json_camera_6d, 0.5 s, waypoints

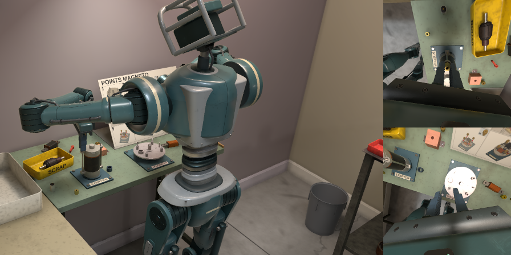R -179 -8 1906, -38 77 51, 33 -41 85, 30. L -418 72 1769, -11 88 46, -44 -45 77, 12. Base. Camera 1891, 11 -88 -46
{"right": {"position": [-0.179, -0.008, 1.906], "rotation": [-0.866, -0.490, 0.101, 0.329, -0.406, 0.853], "gripper": 0.030}, "left": {"position": [-0.418, 0.072, 1.769], "rotation": [-0.890, 0.122, -0.438, -0.443, -0.455, 0.773], "gripper": 0.012}, "base": [0.000, 0.000, 0.000]}

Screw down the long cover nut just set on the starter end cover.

{"right": {"position": [-0.179, -0.008, 1.906], "rotation": [-0.866, -0.490, 0.101, 0.329, -0.406, 0.853], "gripper": 0.030}, "left": {"position": [-0.418, 0.072, 1.769], "rotation": [-0.893, -0.285, 0.348, 0.438, -0.372, 0.819], "gripper": 0.000}, "base": [0.000, 0.000, 0.000]}
